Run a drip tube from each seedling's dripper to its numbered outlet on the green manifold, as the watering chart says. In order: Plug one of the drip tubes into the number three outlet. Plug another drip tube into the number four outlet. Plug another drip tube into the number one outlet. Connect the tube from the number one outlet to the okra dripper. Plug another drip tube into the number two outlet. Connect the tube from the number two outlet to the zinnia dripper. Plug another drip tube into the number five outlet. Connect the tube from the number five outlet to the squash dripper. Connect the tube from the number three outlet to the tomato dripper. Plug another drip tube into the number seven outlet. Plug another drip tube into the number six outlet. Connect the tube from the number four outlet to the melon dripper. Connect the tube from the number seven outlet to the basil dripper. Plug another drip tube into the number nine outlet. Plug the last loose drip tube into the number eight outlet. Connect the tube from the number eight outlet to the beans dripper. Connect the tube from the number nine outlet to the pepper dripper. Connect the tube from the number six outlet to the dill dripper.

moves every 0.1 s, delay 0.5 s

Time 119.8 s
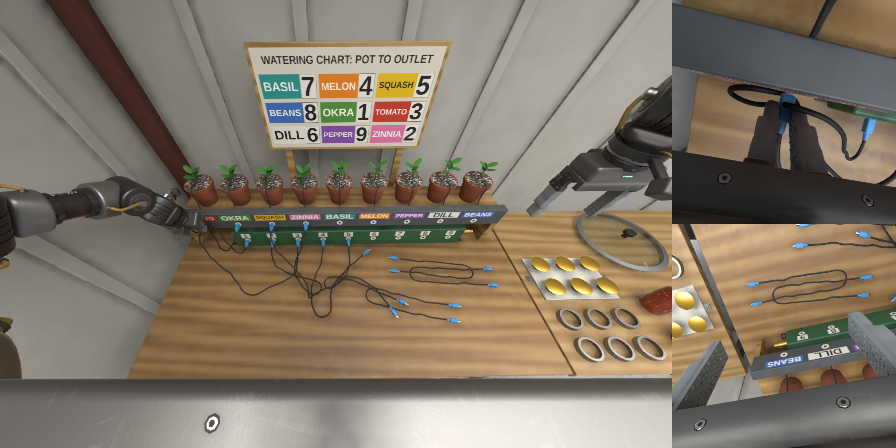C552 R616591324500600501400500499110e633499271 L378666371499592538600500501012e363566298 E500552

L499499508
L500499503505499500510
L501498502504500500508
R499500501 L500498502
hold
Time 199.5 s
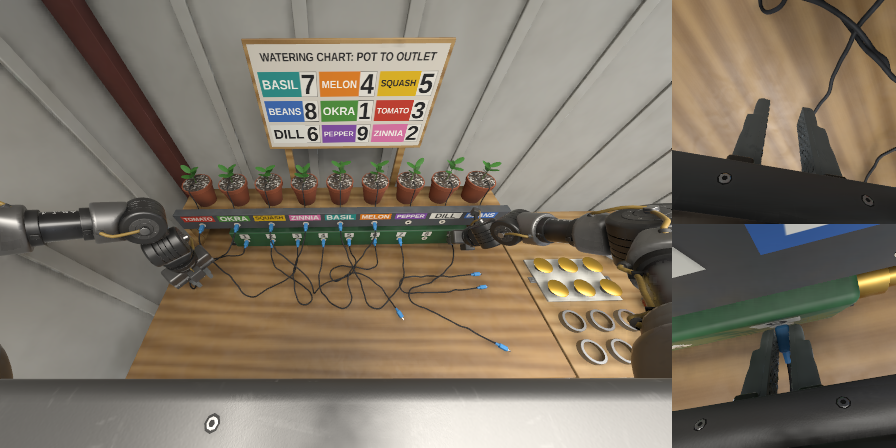C553 R612687371499587549600500502012e630579298 L398668320492599506563500578027e359565290 E500552

hold
hold
hold
R500500500500500500515
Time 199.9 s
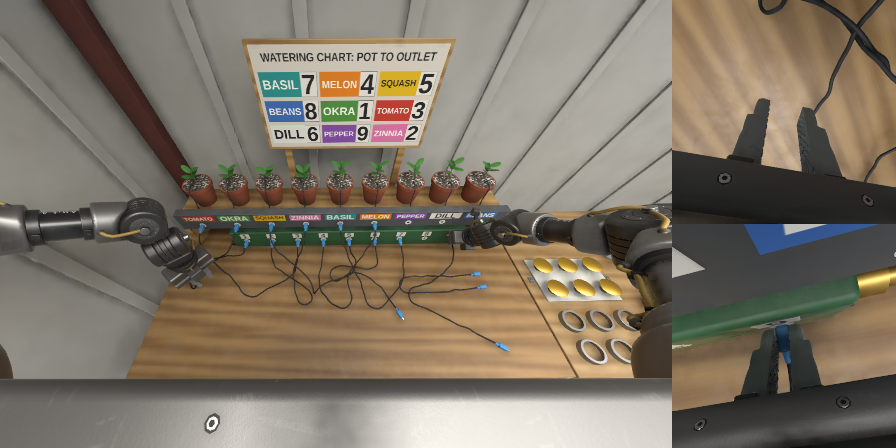C553 R613687371499587549600500502012e630579299 L398668321492599507563500578027e360565290 E500552

hold
hold
hold
hold
R500496495499500500500
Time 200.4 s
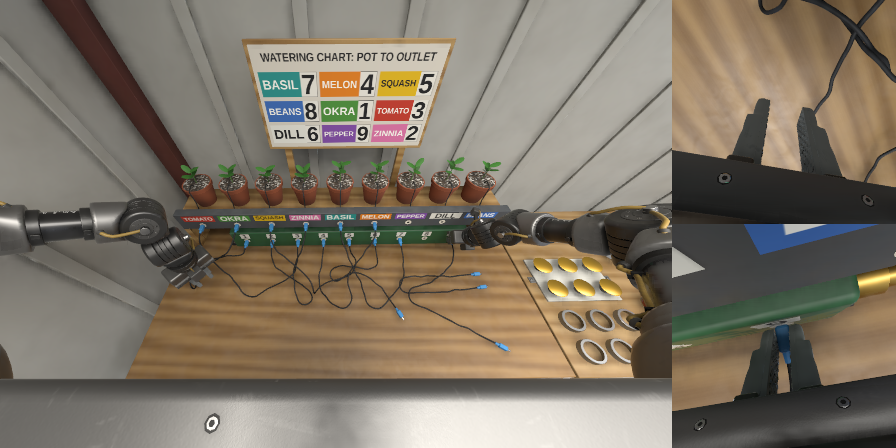C553 R613687371499587549600500502012e630579299 L398668321492599507563500578027e360565290 E500552

R500491488498500500500
R501485482496501500500
R502481476494503500500
R505482473493508501500
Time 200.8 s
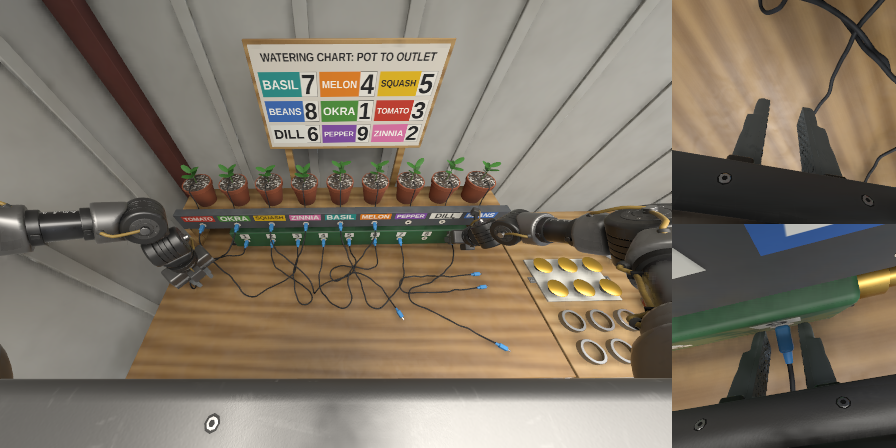C553 R613687372499587549600500502027e630579299 L398668321492599507563500578027e360565290 E500552

R508486471492515501500
R511492470491524501500
R514497471492532502500
R516501471494537502500e501499499
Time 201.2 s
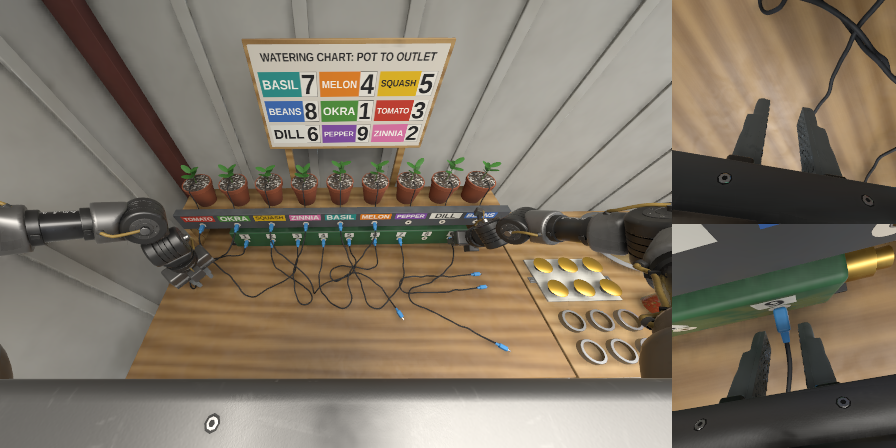C553 R613682366500589545600500501027e633576297 L398668321492599507563500578027e360565290 E500552

R517502469496539502500e501499499
R516501469498539501500e502502497
R517501469500539499500
R516501470501538497500
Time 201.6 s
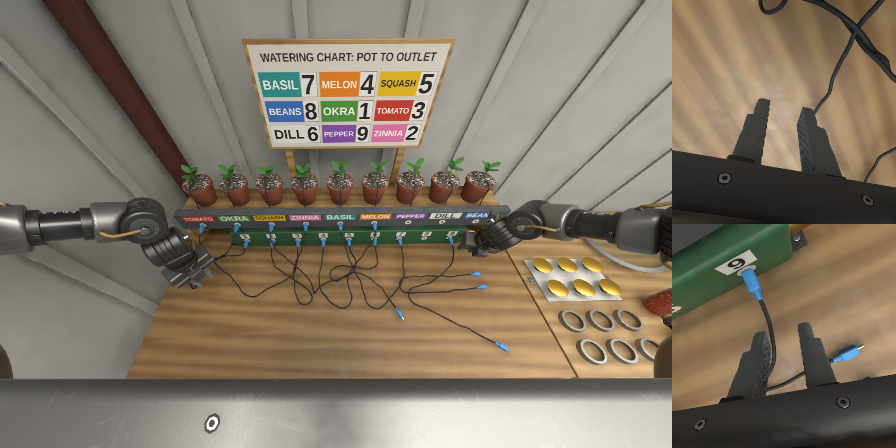C553 R617677353509594533597500474027e638570293 L398668321492599507563500578027e360565290 E500552

R516501472502536495500
R514504476503531493500
R510509482502523492500
R506514489501515492500
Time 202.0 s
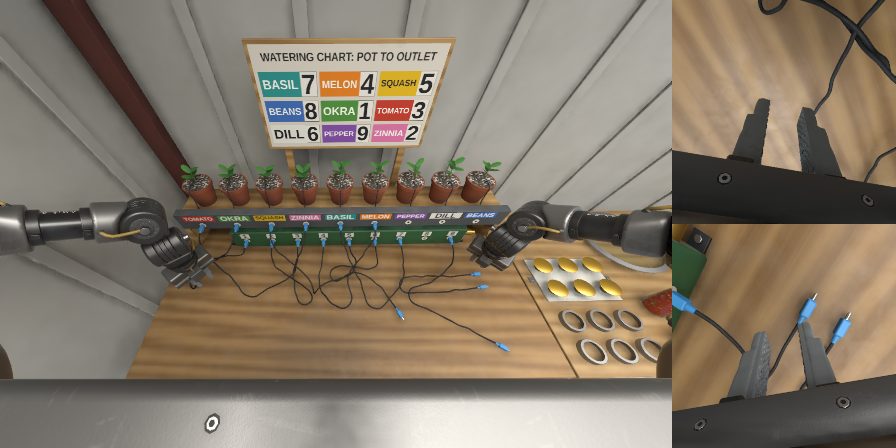C553 R624678340522596520567501425027e639570291 L398668321492599507563500578027e360565290 E500552

R504518495501507492500
R502518498501502493500
R501514499
R501508500500500498500
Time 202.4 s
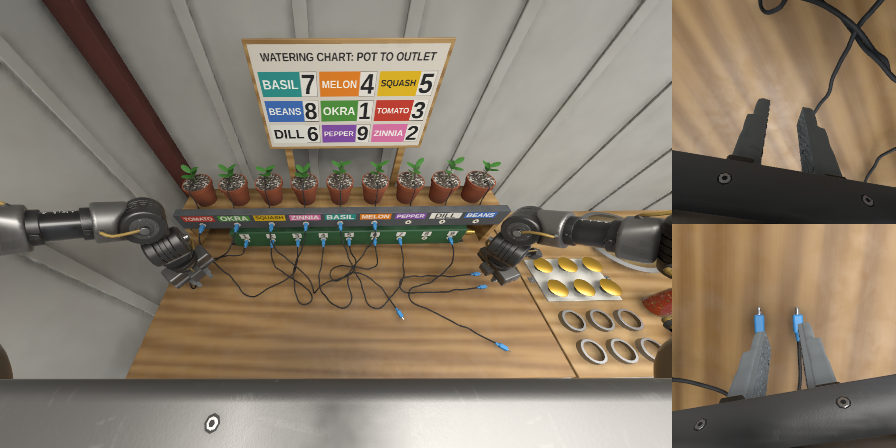C553 R630678330535593511528500404027e639573290 L398668321492599507563500578027e360565290 E500552

hold
hold
R500501500
R500505500
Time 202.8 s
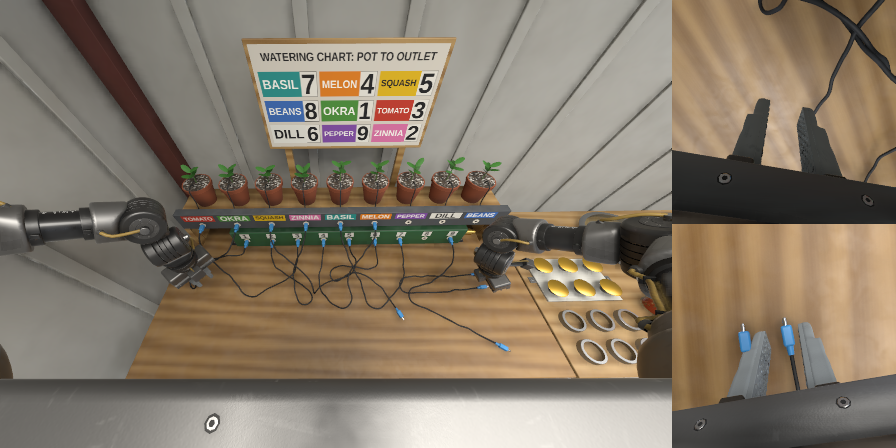C553 R632686327547588507514500401027e633580295 L398668321492599507563500578027e360565290 E500552

R499509500500501500500
R499514500e493507504
R499517500e492509504
R500516500e494509502
R500512500500500500473
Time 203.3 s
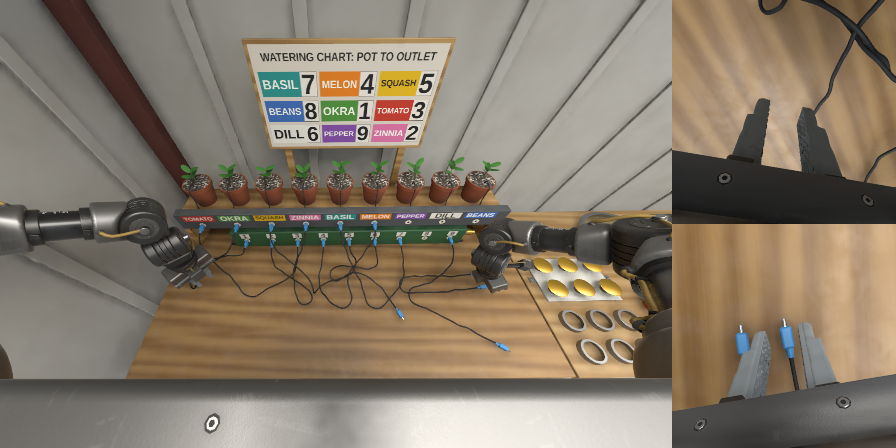C553 R632687327548588507514500401027e632582296 L398668321492599507563500578027e360565290 E500552

R500506499
hold
hold
hold
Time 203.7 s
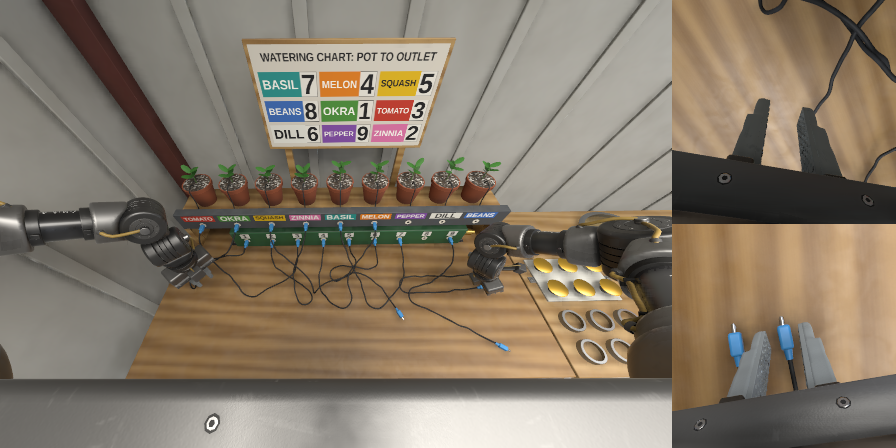C553 R632692327548588506513500401027e629585297 L398668321492599507563500578027e360565290 E500552

hold
R500498500
R500492500500500501500
R500484500500500502500
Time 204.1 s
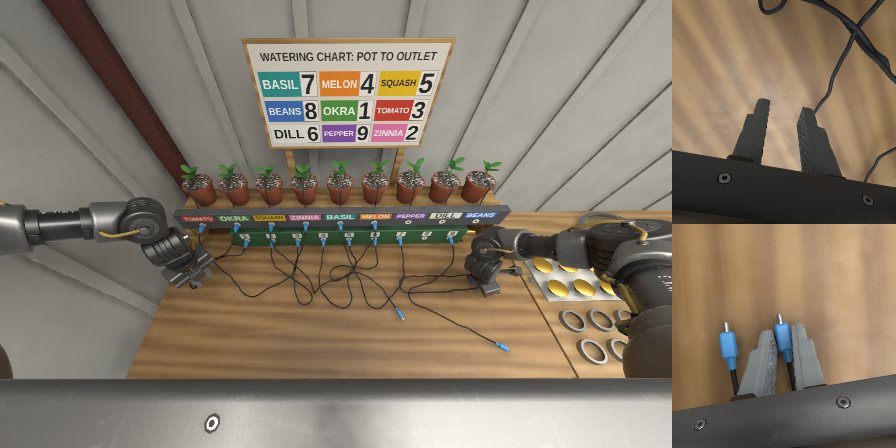C553 R632696327548588506513500401013e628587297 L398668321492599507563500578027e360565290 E500552

R499474500500500504500
R497467501499499505500
R493468505499494506500
R486474509498487507500
R477485517498478507500
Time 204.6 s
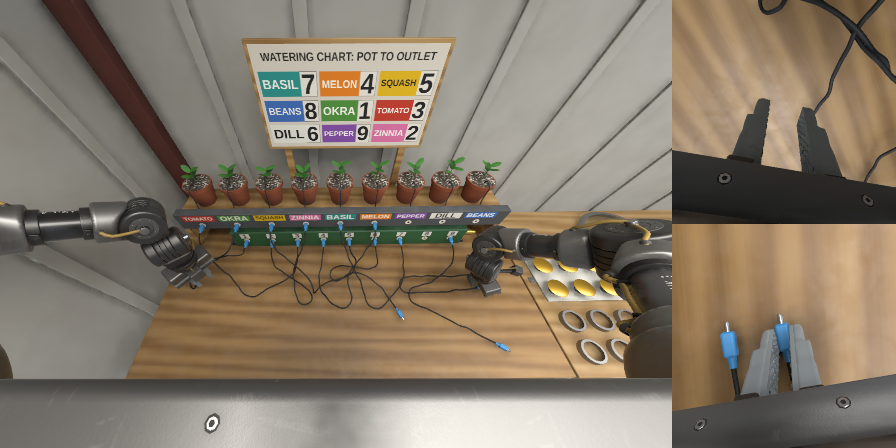C553 R632695327547588506513500401012e629586297 L398668321492599507563500578027e360565290 E500552

R469495524497471507500e498491505
R462500528497464506500e493494510
R459500530498461504500e491497511
R459501529499460502500e489498513
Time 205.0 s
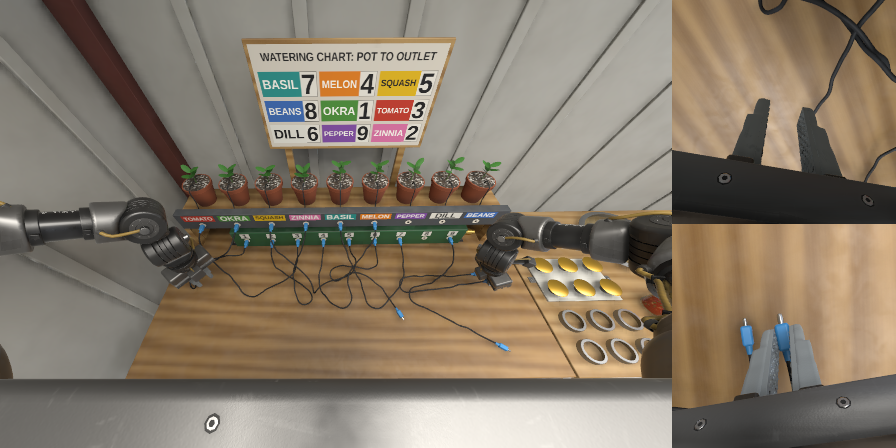C553 R630683328541591507517500401012e635577294 L398668321492599507563500578027e360565290 E500552

R459499530500460501500
R459499530501459500500
R461499528503461499500
R467500524506468499500
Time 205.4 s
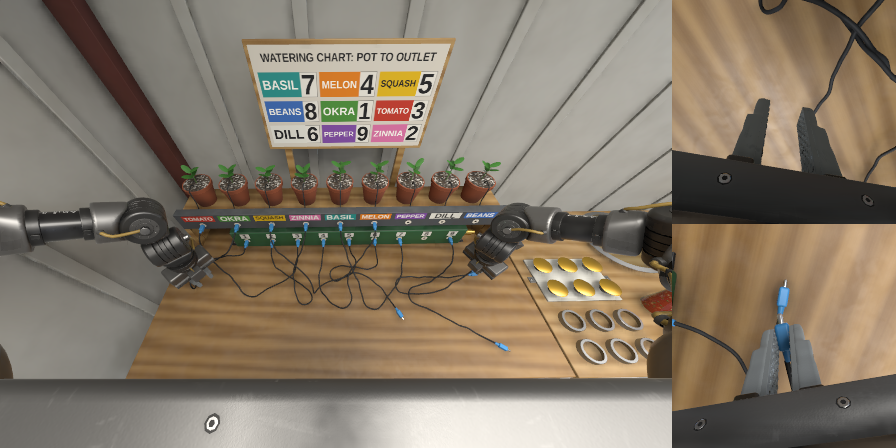C553 R617679337527595517555500417012e635573295 L398668321492599507563500578027e360565290 E500552

R475500519507475499500
R485504515508484500500
R492508514508492500500
R497513513507497500500
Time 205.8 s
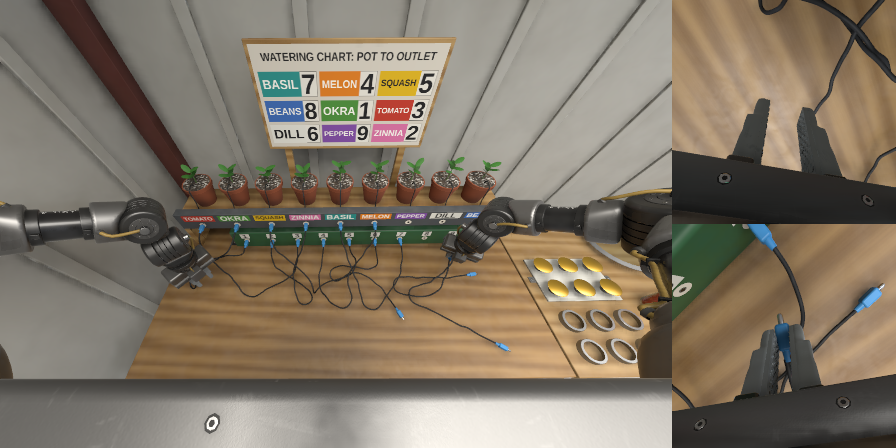C553 R602679348513595527589500455012e630572301 L398668321492599507563500578027e360565290 E500552

R499515513506499500500
R500514511505500500500e493511502
R500510509
R500505504502501500500
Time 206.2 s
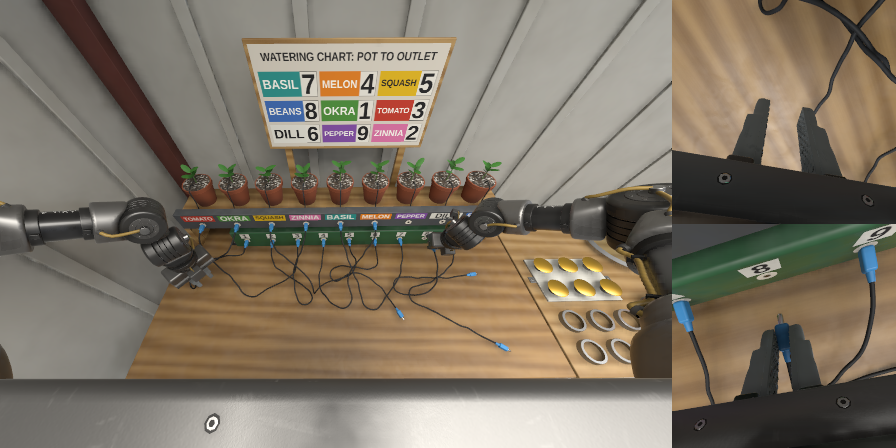C553 R589679359500592539600500500012e627573303 L398668321492599507563500578027e360565290 E500552

hold
hold
hold
R501500502
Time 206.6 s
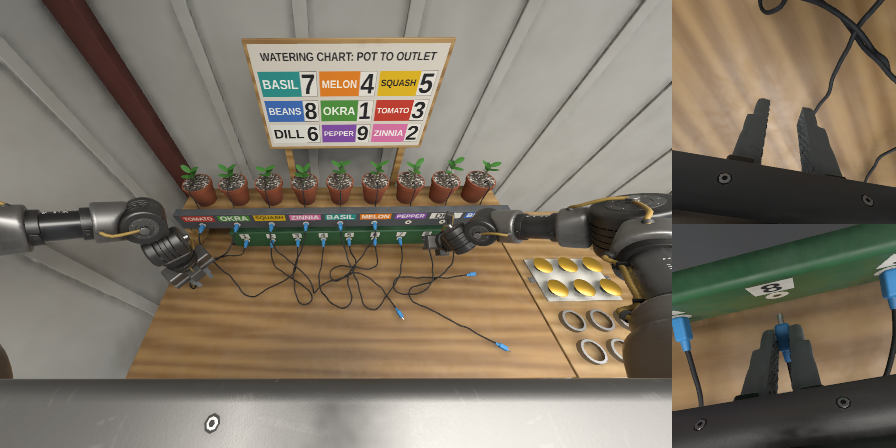C553 R588685364499588547600500502012e624579304 L398668321492599507563500578027e360565290 E500552

R501501505
R501501508
R500500511
R500500513
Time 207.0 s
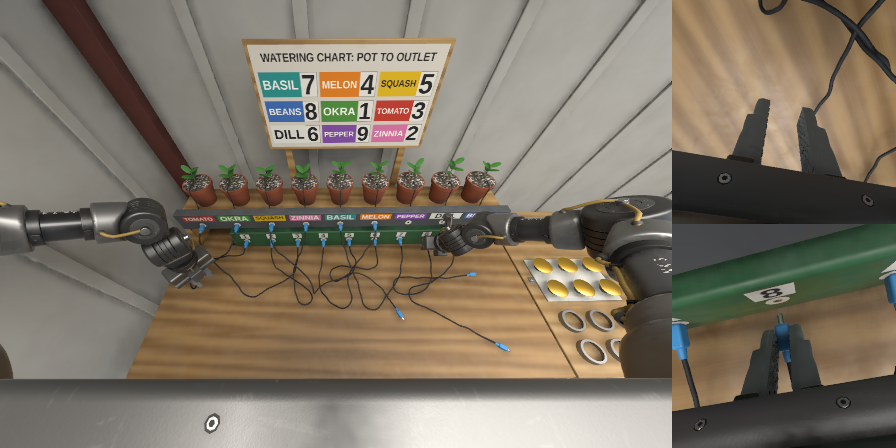C553 R588687365499587549600500502012e623580304 L398668321492599507563500578027e360566290 E500552

R499499514
R500499518
R501500522
R501500522
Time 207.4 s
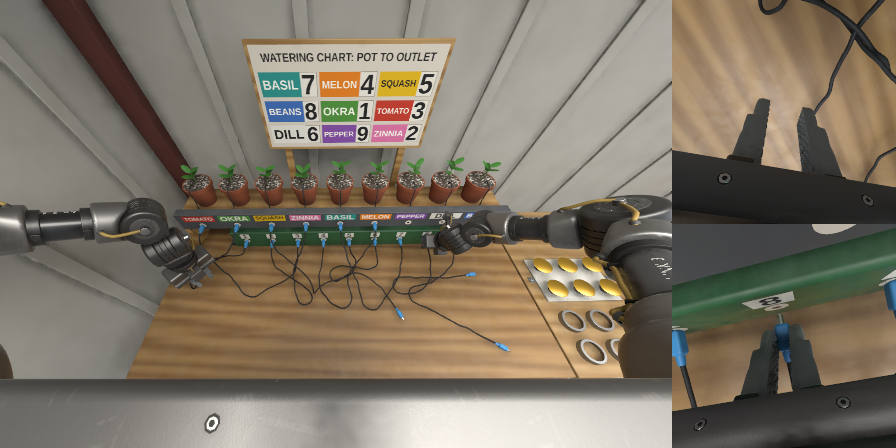C553 R588687367500587549600500502012e623581305 L398668321492599507563500578027e360566290 E500552

R501500523
R501500523504501501500
L500502504
hold
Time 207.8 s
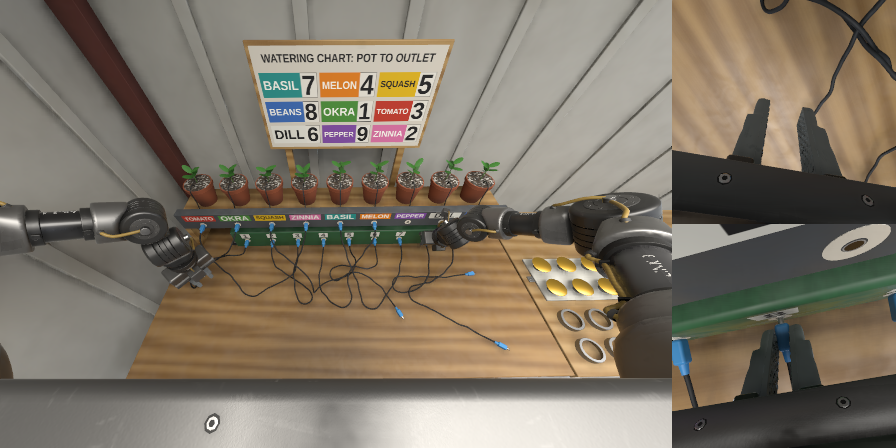C553 R588687371499589546600500502012e620581308 L398668321492599507563500578027e360566292 E500552

hold
R501500514
R501499508
R501499503 L501501504
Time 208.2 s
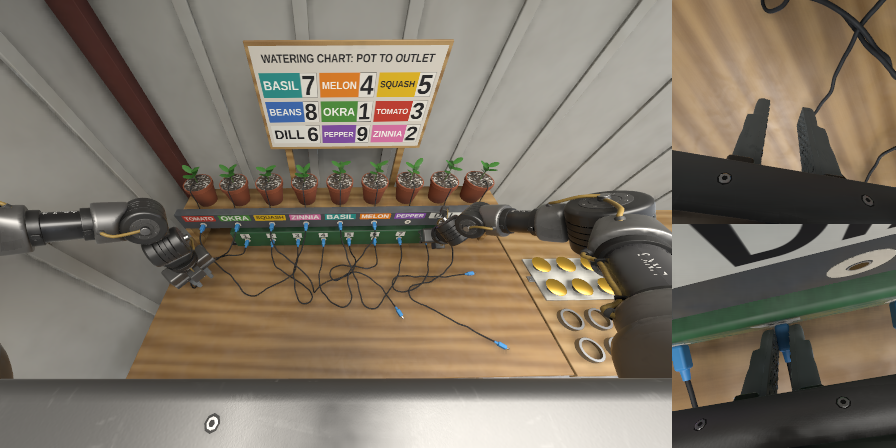C553 R588687373499589545600500503012e619581309 L398668321492599507563499578027e360566292 E500552

R500499498
R500499497
hold
R500498497 L501500499
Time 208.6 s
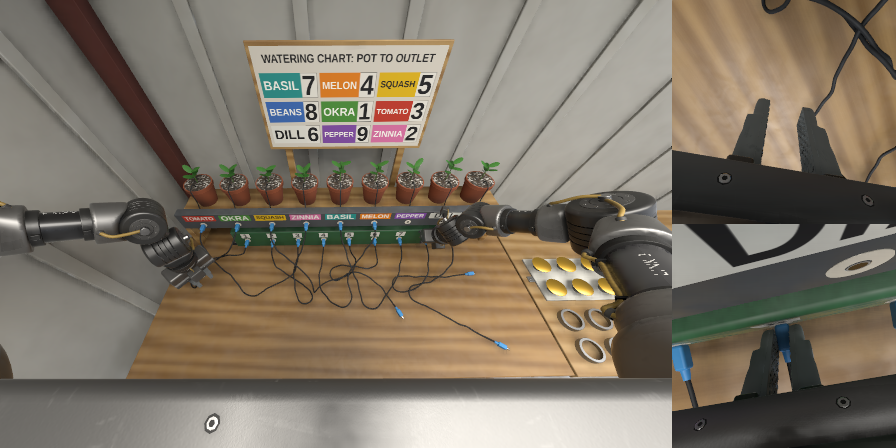C553 R588687372499589545600500503012e619581309 L398668321492599507563500578027e360566292 E500552

L501500500
R500499499 B500500500
hold
hold
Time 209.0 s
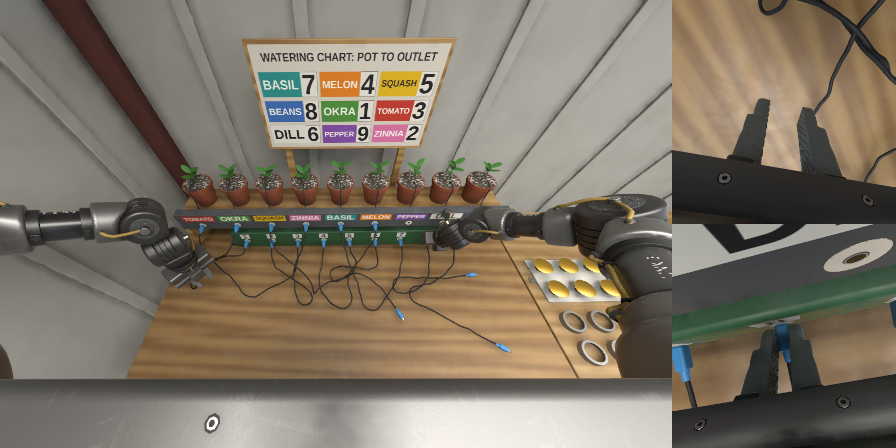C553 R588687370499588548600500502012e621581305 L398668320492599506563500578027e359565289 E500552

hold
R500500500
hold
hold
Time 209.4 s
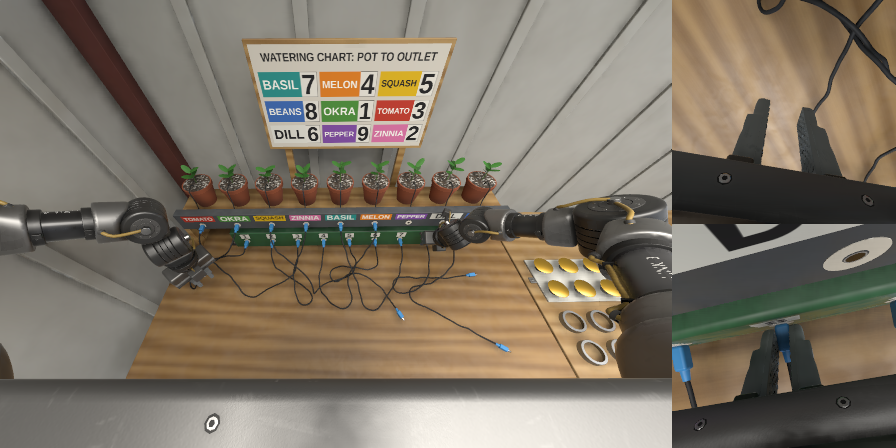C553 R588687370499588548600500502012e621581305 L398669321492599506563500578027e360566290 E500552

hold
R500500500500500500515
hold
hold
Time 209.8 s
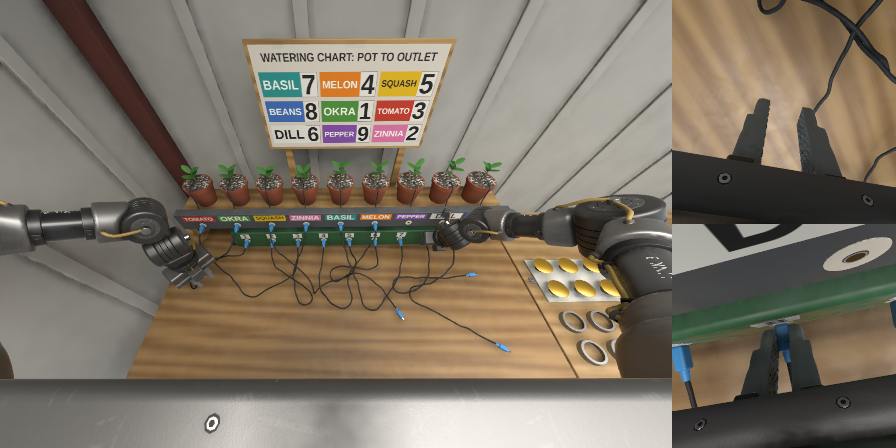C553 R588687370499588548600500502012e621581305 L398668321492599507563500578027e360566290 E500552

hold
hold
R500496496
R501491489
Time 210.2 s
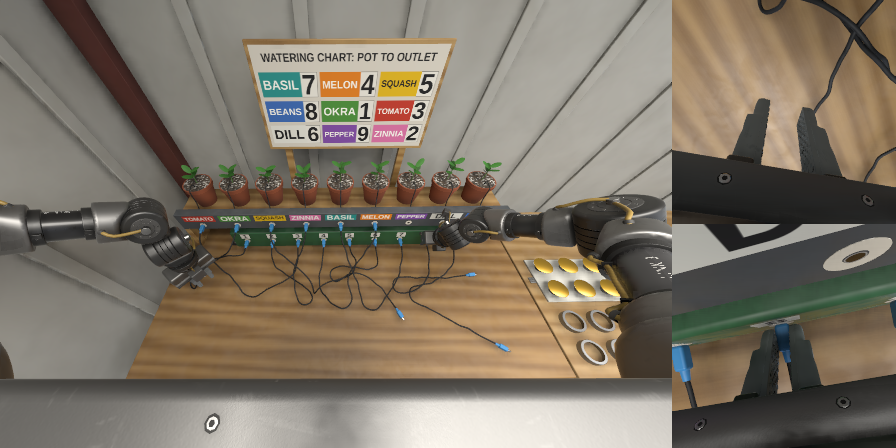C553 R588687370499588548600500502012e621581305 L398668321492599507563500578027e360566290 E500552

R502485483500501500500
R502481479500502500500
R507481477499507500500
R514484478499514500500
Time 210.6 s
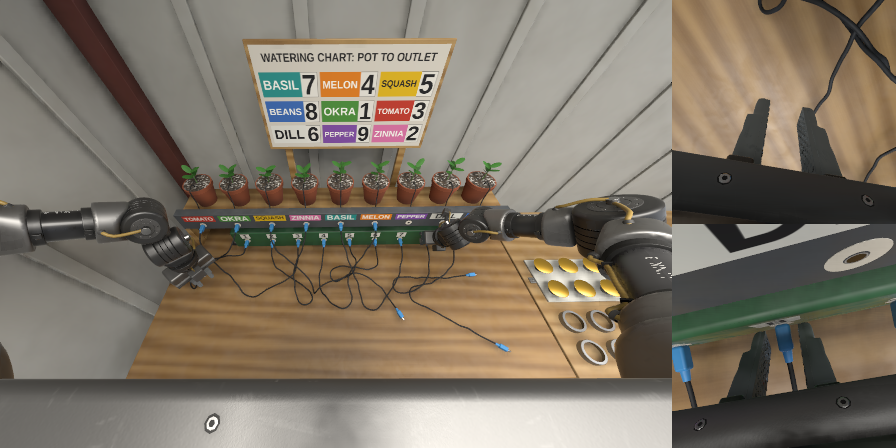C553 R588687370499588548600500502027e621581306 L398668321492599507563500578027e360566290 E500552

R522491480498522500500
R528498482497530500500
R533501483496535501500e498500502
R535501482496537502500e496501503
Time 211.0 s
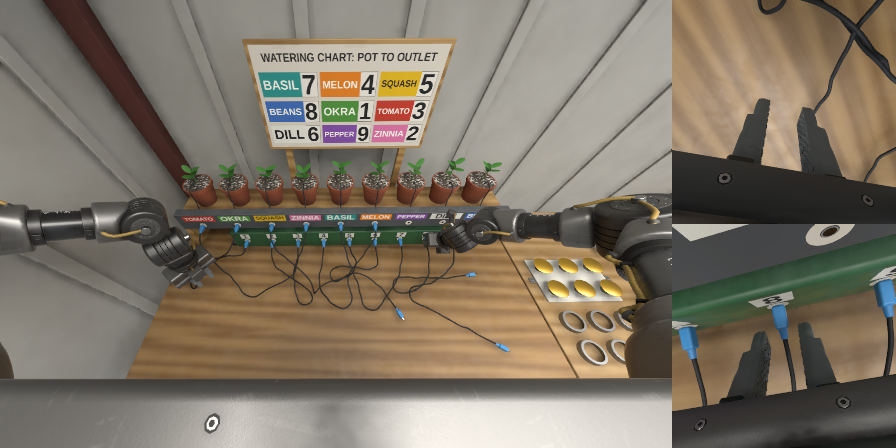C553 R588681364500588548600500500027e627577302 L398668321492599507563500578027e360566290 E500552

R535501481497538502500e497502502
R535502480497539502500
R534501481497538502500
R532501481497537503500
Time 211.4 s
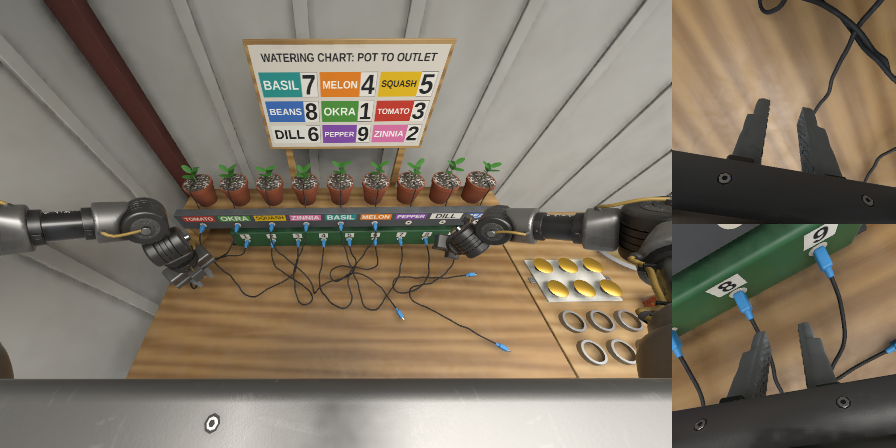C553 R597677355514589544595500470027e631575299 L398668321492599507563500578027e360566290 E500552

R528501483498533503500
R522501487499526502500
R515505491499518501500
R508511494499510500500
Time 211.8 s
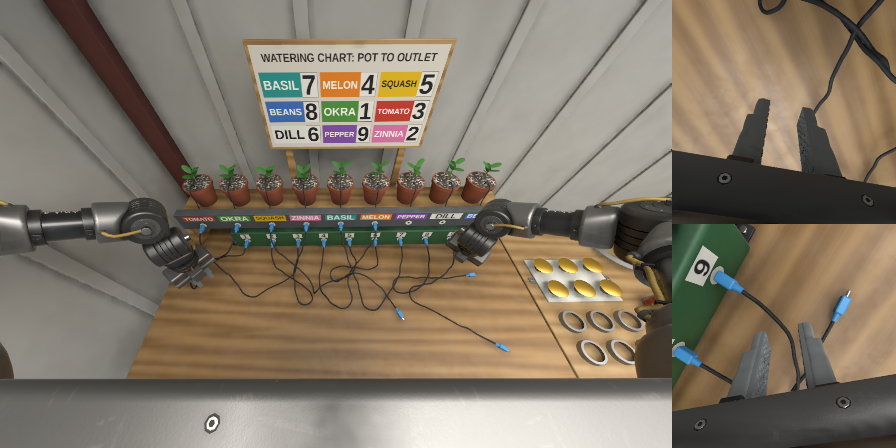C553 R610678348529591530571501429027e631576299 L398669321492599507563500578027e360566290 E500552

R503516497500504500500
R501518500
R500517500500500500500
R500513500
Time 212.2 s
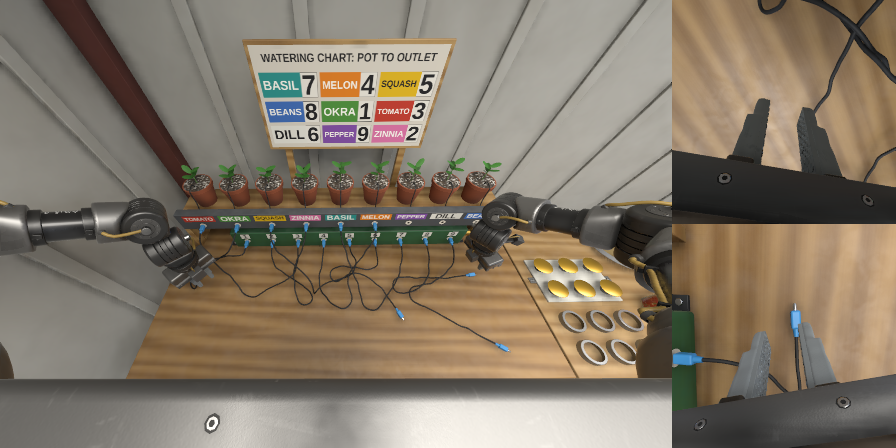C553 R624678340535593509523501403027e632577297 L398669321492599507563500578027e360566290 E500552

R500508499
hold
hold
R500501500
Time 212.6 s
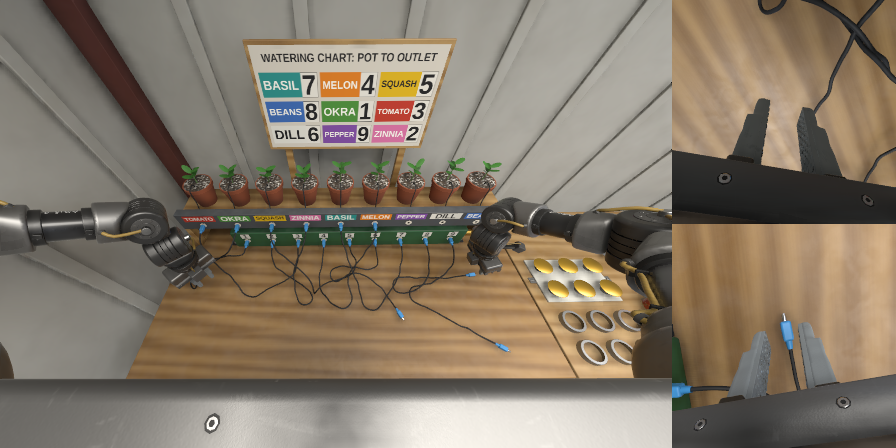C553 R626684339536593505514500401027e630581297 L398669321492599507563500578027e360566290 E500552

R500505500500501500500
R499509500
R499514500500501500500
R500517500500501500500
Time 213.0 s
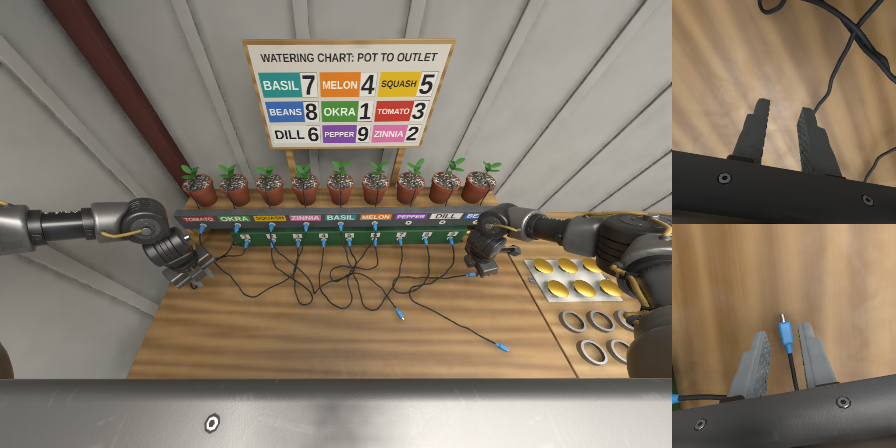C553 R626688339536593505513500401027e629583298 L398669321492599507563500578027e360566290 E500552

R500515500
R500512500500500500473e495505502
R500506499e497501502
R500502500
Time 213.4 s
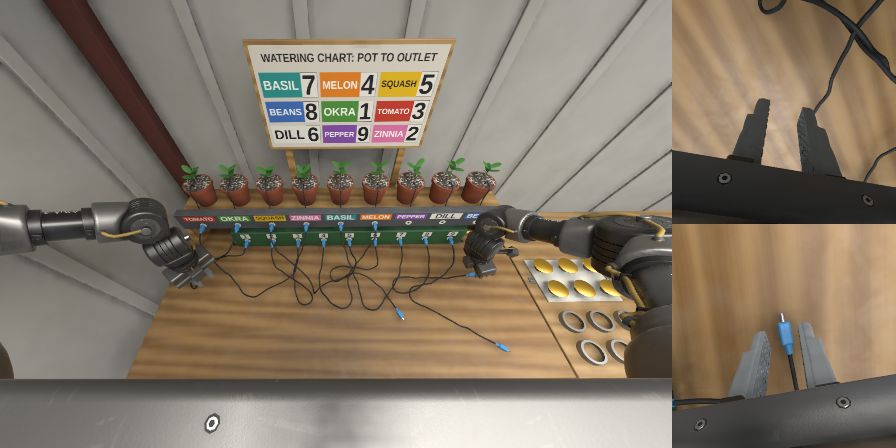C553 R626691339536593504513500401027e628585298 L398669321492599507563500578027e360566290 E500552

hold
hold
hold
R500499500
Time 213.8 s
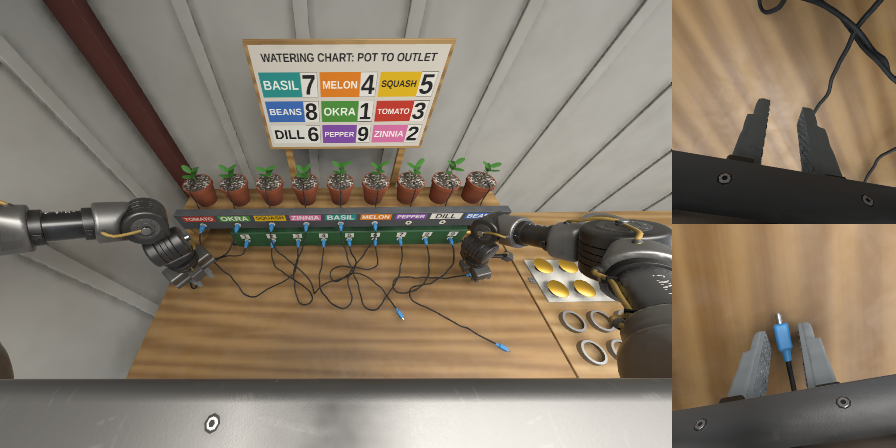C553 R626696339536593504512500401027e625589299 L398669321492599507563500578027e360566290 E500552

R500492500500500501500
R500483500500500502500
R500472500500500504500
R499464500499499506500
R499461503499493507500
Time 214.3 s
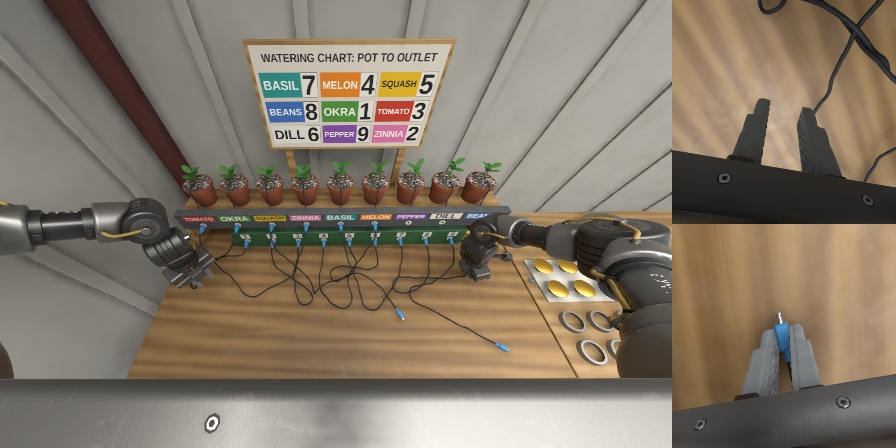C553 R626697339536593504512500401012e625589299 L398669321492599507563500578027e360566290 E500552

R500463507498486507500
R502469512498477507500
R503476516497469507500
R503480519497463506500e507481497
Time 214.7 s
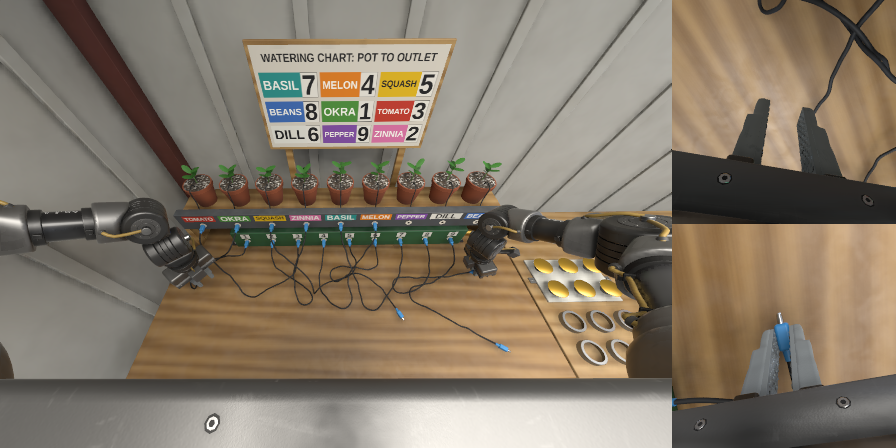C553 R626688339532595504512500401012e629584298 L398669321492599507563500578027e360566290 E500552

R504481520498460504500
R504481520499460502500
R505480519500459500500
R504480520502460499500
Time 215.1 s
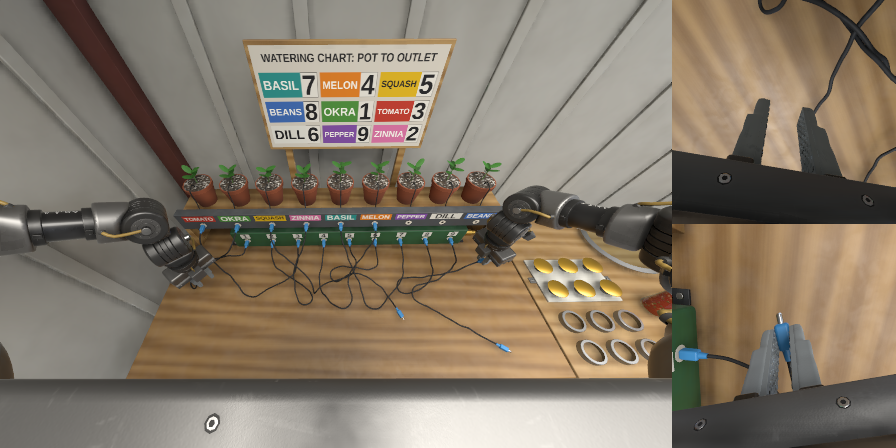C553 R626675342522597507532500405012e637574293 L398669321492599507563500578027e360566290 E500552

R504481519503462499500
R504485516505468499500
R503489514507476499500
R502497513508485499500
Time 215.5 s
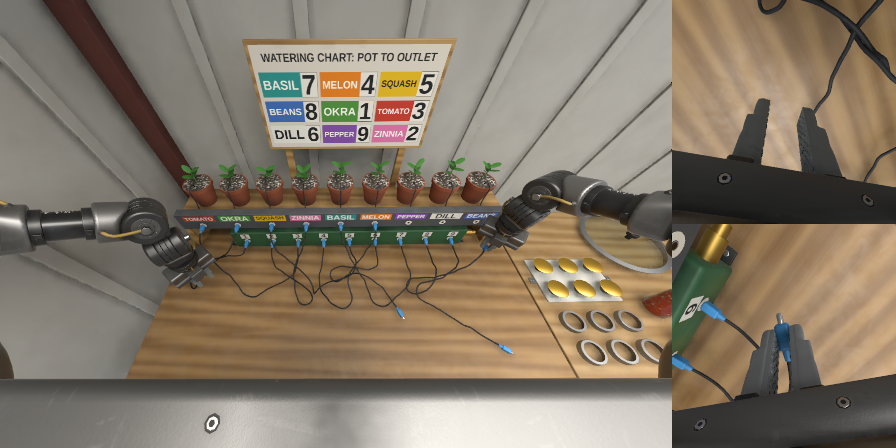C553 R627665351509599513583500443012e639566292 L398669321492599507563500578027e360566290 E500552

R501505514508493499500
R500512515507498500500
R499515516506499500500
R499513513505499500500
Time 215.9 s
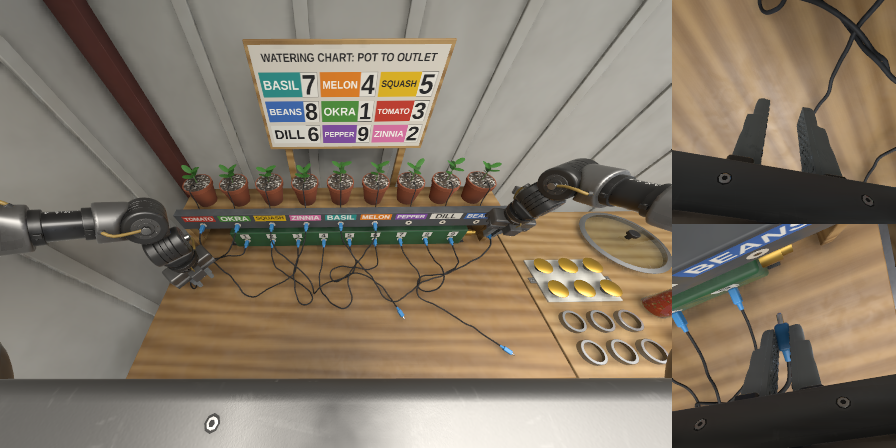C553 R629658358501598522600500491012e640562291 L398669321492599507563500578027e360566290 E500552

R500510510503500500500
R500505505
R500501501501500500500
hold
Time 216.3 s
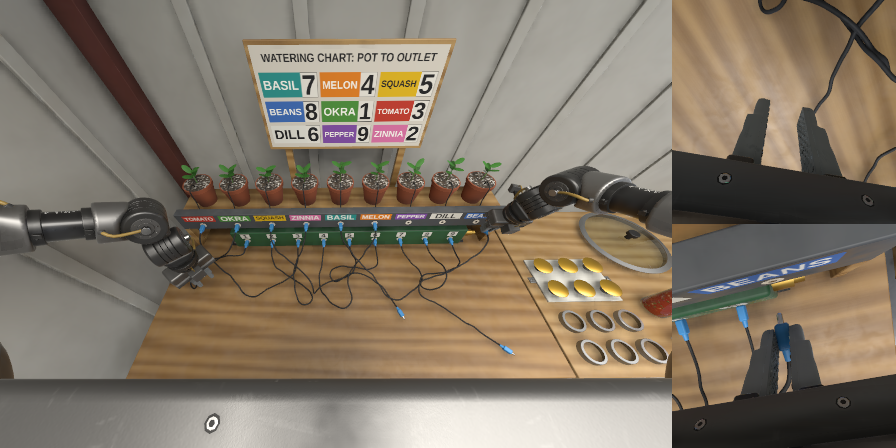C553 R629661365499595532600500501012e641564290 L398669321492599507563500578027e360566290 E500552

hold
hold
R500501500501500500500
R500501501503500500500
